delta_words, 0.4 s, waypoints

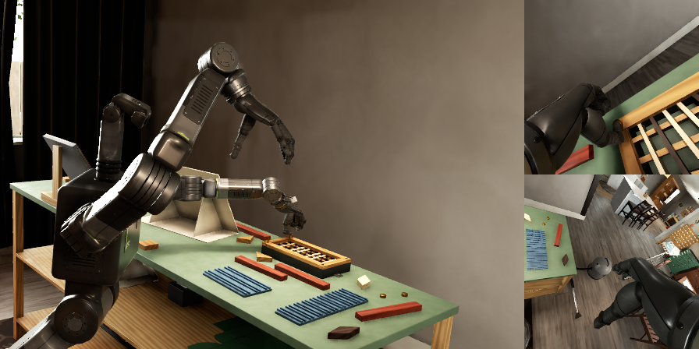R 13 210 1298, 0 100 0, 100 0 -1, 96, tips 15 -12 123, 21 106 124, 4 106 125, -13 107 122, -28 104 102. L 171 651 2217, 8 99 8, -73 11 -67, 19, tips 20 -22 112, 17 -68 107, 6 -44 74, -10 -41 66, -21 -39 59. Base. Camera 1572, 1 19 98, 100 -7 0

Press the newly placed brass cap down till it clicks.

R near 1t500500500 L left 12 down 9 near 10 tipnear 3 tipleft 3 close 2t498497495i500500500m500500500r500500499l500500500 B500500500
